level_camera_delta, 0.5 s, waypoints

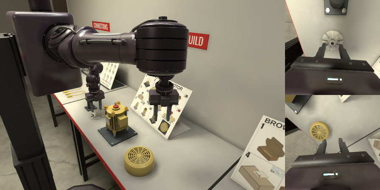R 88 394 605, 0 100 1, 100 0 8, 40. L -293 580 981, 0 100 0, 83 0 56, 44. Base. Camera 635, 1 43 90, 100 -2 0

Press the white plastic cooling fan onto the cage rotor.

R500500501 L500520500 B500500500
